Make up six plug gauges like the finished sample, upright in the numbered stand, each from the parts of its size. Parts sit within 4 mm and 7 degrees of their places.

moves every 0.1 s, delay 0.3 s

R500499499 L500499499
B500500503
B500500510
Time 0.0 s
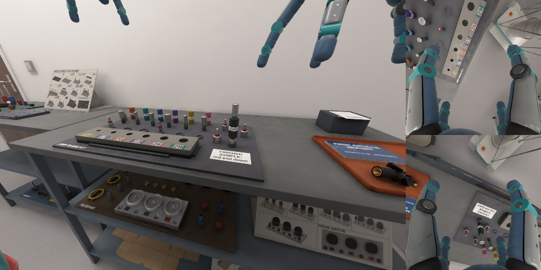C524 R538495303500600501418499557126t500427623i572500623m500572623r428500623e586453249 L443472334500600501582501442126t500573623i573500623m500427623r427500623e382442305 E535524

B500500522
R498498499 L497498498 B500501534
R497498499 B500502543
B500503551
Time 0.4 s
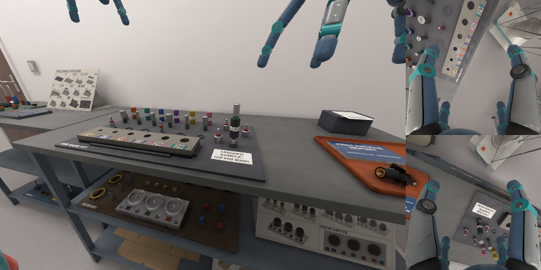C524 R538495303500600500418499557126t500427623i572500623m500572623r428500623e586453248 L443472334500600501582501442126t500573623i573500623m500427623r427500623e382442305 E535524

B500504559
L499499500 B501505567
B501508570
R499499501 B500510572
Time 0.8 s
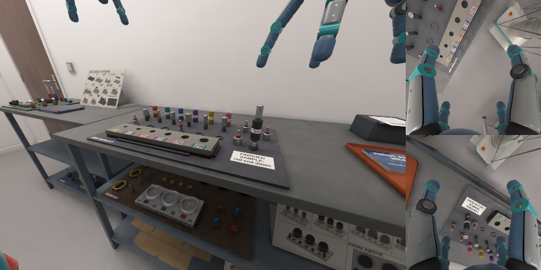C524 R538495303500600501418499557126t500427623i572500623m500572623r428500623e586453247 L443472334500600501582501442126t500573623i573500623m500427623r427500623e384443308 E535524

B500512574
B500515575
B499517573
B499520571
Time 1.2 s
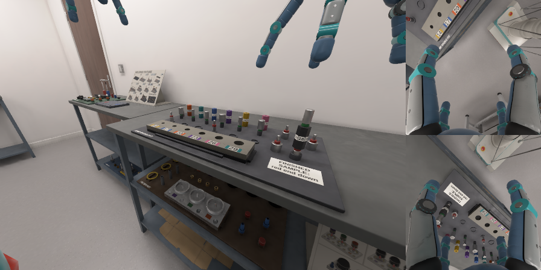C524 R538495303500600500418500557126t500427623i572500623m500572623r428500623e586453246 L443472334500600501582501442126t500573623i573500623m500427623r427500623e385443308 E535524

L500499499 B499522572
B500524567
B501527560
B503528556
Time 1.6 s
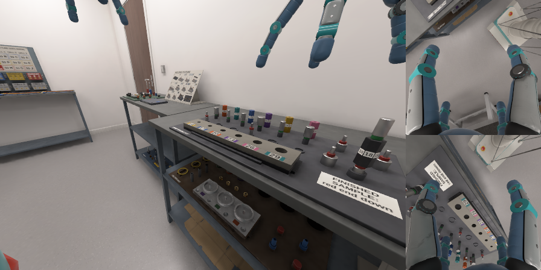C524 R538495303500600501418499557126t500427623i572500623m500572623r428500623e586453246 L443472334500600501582501442126t500573623i573500623m500427623r427500623e385443308 E535524

B504530547
B505532532
L502499501 B505534518
B504534511
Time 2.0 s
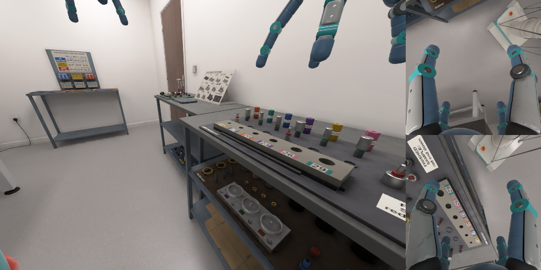C524 R538495303500600501418500557126t500427623i572500623m500572623r428500623e586453249 L443472334500600501582500442126t500573623i573500623m500427623r427500623e382443305 E535524

B506535503
R499498498 B516535501
R499499499 B531535489
L504501506 B541534482
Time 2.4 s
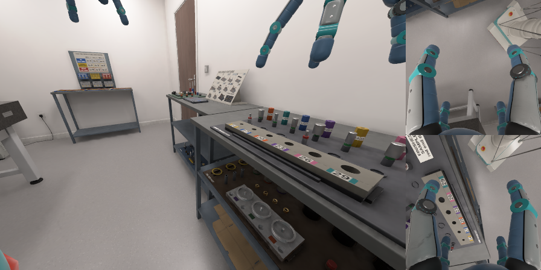C524 R538495303500600500418500557126t500427623i572500623m500572623r428500623e585453248 L443472334500600501582501442126t500573623i573500623m500427623r427500623e382443305 E535524

B542533479
R501499500 B533533478
B519533476
B508533472
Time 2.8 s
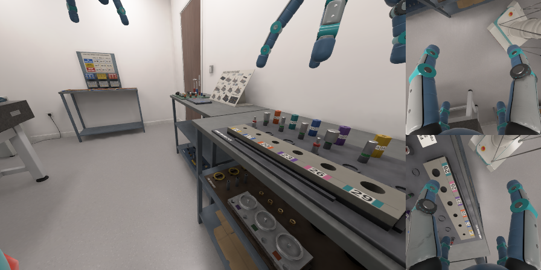C524 R538495303500600500418499557126t500427623i572500623m500572623r428500623e584453246 L443472335500600501582501442126t500573623i573500623m500427623r427500623e381443303 E535524

L500498498 B503532471
L502499501 B502531474
B502530472
B502529465
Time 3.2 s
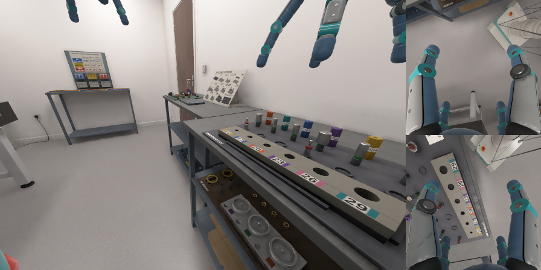C524 R538495303500600501418499557126t500427623i572500623m500572623r428500623e586453249 L443472334500600501582501442126t500573623i573500623m500427623r427500623e383443305 E535524

R500498498 B502528456
B502527450
L501499500 B502526441
L500499500 B502525434
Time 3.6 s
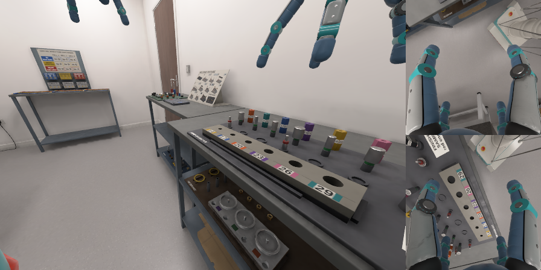C524 R538495303500600501418500557126t500427623i572500623m500572623r428500623e586454251 L443472335500600501582500442126t500573623i573500623m500427623r427500623e381443304 E535524

R500499499 B502522431
L501499500 B503520429
B503518424
R500499500 B503517418
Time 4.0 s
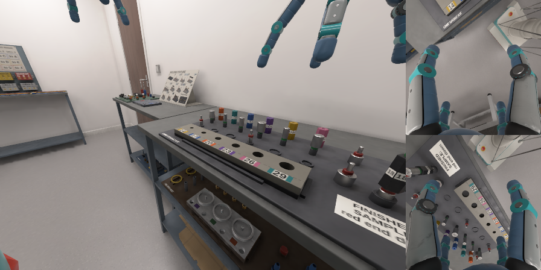C524 R539495303500600501418499557126t500427623i572500623m500572623r428500623e586453249 L443472335500600501582501442126t500573623i573500623m500427623r427500623e383442305 E535524

B504515417
B503512420
B503510420
L500499499 B502508425
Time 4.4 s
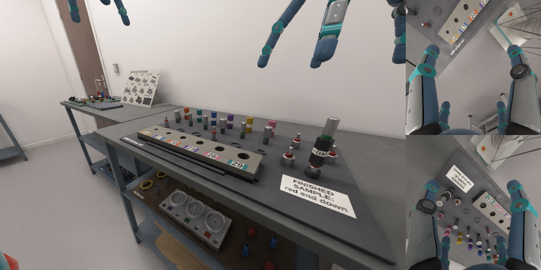C524 R539495303500600501418499557126t500427623i572500623m500572623r428500623e585453251 L444472335500600501582501442126t500573623i573500623m500427623r427500623e380442302 E535524

R500499499 B502506430
B501503435
B501502441
B501500449
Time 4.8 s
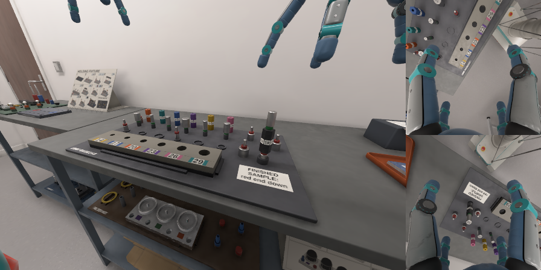C524 R539495303500600501418499557126t500427623i572500623m500572623r428500623e585454251 L444472335500600501582501442126t500573623i573500623m500427623r427500623e381442302 E535524

B501498456
L499499499 B501496465
B501495474
B501494483
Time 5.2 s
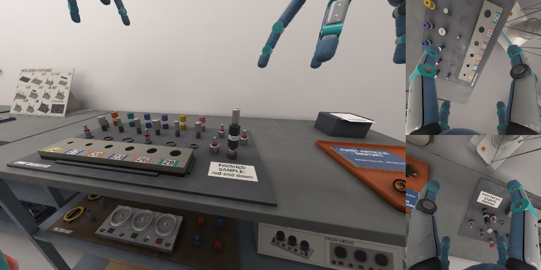C524 R539495303500600501418499557126t500427623i572500623m500572623r428500623e586454250 L444472335500600501582501442126t500573623i573500623m500427623r427500623e381442303 E535524

R498498500 L498498499
hold
hold
hold
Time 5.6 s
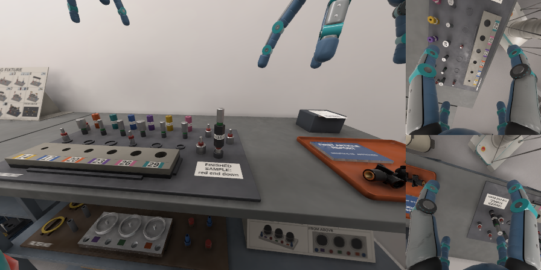C524 R538495303500600500418499557126t500427623i572500623m500572623r428500623e586453248 L443472334500600501582501442126t500573623i573500623m500427623r427500623e382442305 E535524

hold
hold
hold
hold
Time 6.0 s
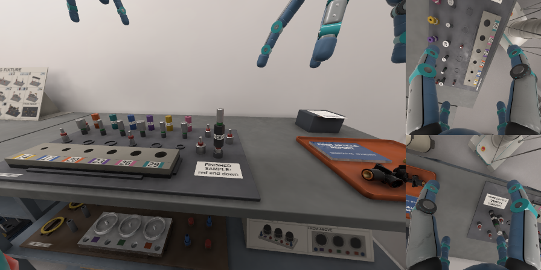C524 R538495303500600500418499557126t500427623i572500623m500572623r428500623e586453249 L443472334500600501582501442126t500573623i573500623m500427623r427500623e382442305 E535524

hold
B500500500 E502499
E517493
E541483
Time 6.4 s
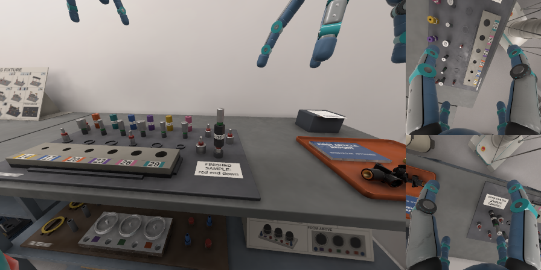C524 R538495303500600501418499557126t500427623i572500623m500572623r428500623e586453249 L443472334500600501582501442126t500573623i573500623m500427623r427500623e382442305 E535524

E559476
E557477
hold
hold
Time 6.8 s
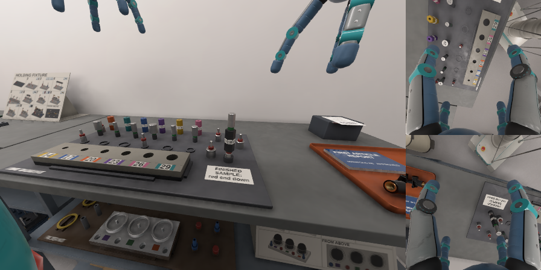C521 R548496297500600501426499567126t500427623i572500623m500572623r428500623e588455237 L458473341500600501573501432126t500573623i573500623m500427623r427500623e394444320 E543520

hold
hold
hold
hold
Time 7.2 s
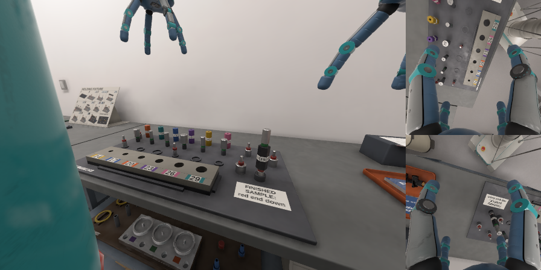C518 R557497290500600501435499576126t500427623i572500623m500572623r428500623e589456226 L473474345500600501564501423126t500573623i573500623m500427623r427500623e406445332 E550518

hold
L500507502500495500500t500493500i493500500m500507500r507500500
L500516504500490500500t500488500i488500500m500512500r512500500
L500519504500488500500t500489500i488500500m500512500r512500500
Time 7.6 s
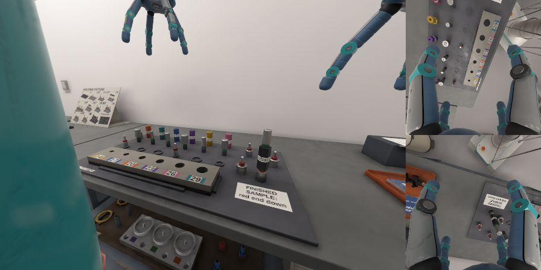C518 R557497290500600501435499576126t500427623i572500623m500572623r428500623e589456226 L473474345500600501564501423126t500573623i573500623m500427623r427500623e407445333 E550518

L500519504500488500500t500491500i489500500m500511500r511500500
L501519505500488500500t500494500i489500500m500511500r511500500
L500519505500488500500t500495500i489500500m500511500r511500500
L500519505500488500500t500495500i489500500m500511500r511500500
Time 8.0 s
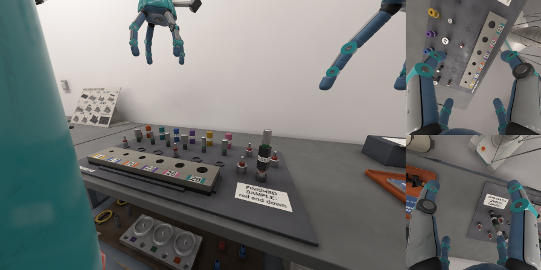C518 R557497290500600501435499576126t500427623i572500623m500572623r428500623e589456226 L473481347500600501574501433109t500561623i561500623m500439623r439500623e406447333 E550518

L500520505500487500500t500494500i489500500m500511500r511500500
L500519505500487500500t500492500i489500500m500511500r511500500
L500519505500488500500t500492500i488500500m500512500r512500500
L501520504500488500500t500491500i488500500m500512500r512500500
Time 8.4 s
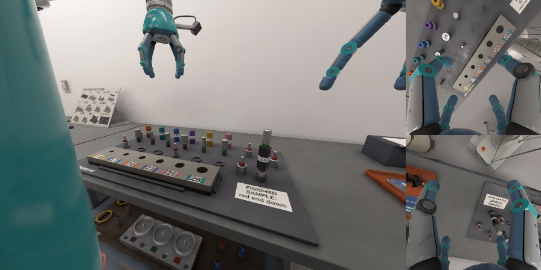C518 R557497290500600501435499576126t500427623i572500623m500572623r428500623e589456226 L474491350500600500587501450087t500553624i547500624m500453624r453500624e405449333 E550518

L501519504501488499500t500492500i488500500m500512500r512500500
L500519505501488499500t500489500i494500500m500506500r506500500
L500520505500487500500t500488500i494500500m500506500r506500500
L501519505500487500500t500488500
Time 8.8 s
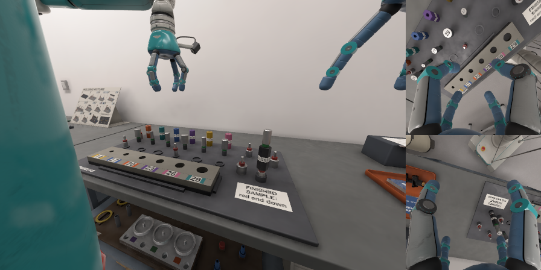C518 R557497290500600501435499576126t500427623i572500623m500572623r428500623e589456226 L474499351499600500594501465066t500544624i535500624m500465624r465500624e405450334 E550518

L501519505500488500500t500494498i488500497m500511497r511500497
L500520505500488500500t500496500i499500500m500501500r501500500
L500519505500488500500t500498500i501500500m500499500r499500500
L500519505500488500500
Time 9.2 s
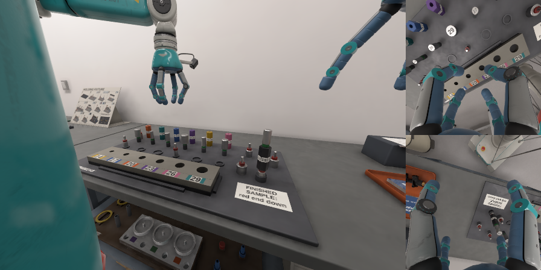C518 R557497290500600501435499576126t500427623i572500623m500572623r428500623e589456226 L475508354500600500599500483046t500531624i528500624m500472624r472500624e405451334 E550518

L501520504500487500500
L501519504500487500500e504504505
L500519505501488500500e504503504
L499521505501487500500e505502504
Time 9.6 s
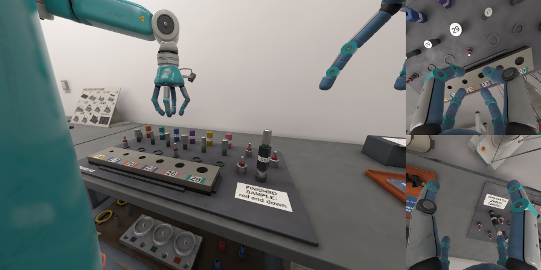C518 R557497290500600501435499576126t500427623i572500623m500572623r428500623e589456226 L475517356499600500600501502042t500528623i527500623m500473623r473500623e407450335 E550518

L501519505500487499500e507502505
L501519505500488500500e505502505
L500519505500488500500
L500518504500488500500
